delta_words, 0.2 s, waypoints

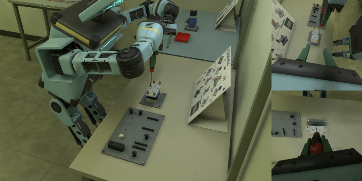R 92 622 1147, 0 100 2, 6 -2 100, 33. L 156 594 1300, -23 75 -62, -94 0 35, 46. Base. Camera 856, 0 57 82, 100 -1 0

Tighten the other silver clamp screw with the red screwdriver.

R left 1 down 6 near 1 cw 29 tipleft 1 close 32 L right 1 B500500500
